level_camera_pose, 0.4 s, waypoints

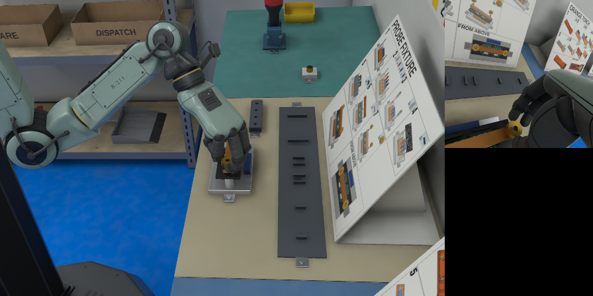R -42 679 826, 0 100 0, 64 0 -77, 19, tips 9 38 147, 32 74 149, 7 78 150, -14 52 67. Camera 771, -5 62 78, 100 8 0
R489670456500600500564500423019t500500500i500500500m500500500r500500500

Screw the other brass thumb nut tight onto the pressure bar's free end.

R486657457501600500580499440049t509484501i499515501m501513500r500497511
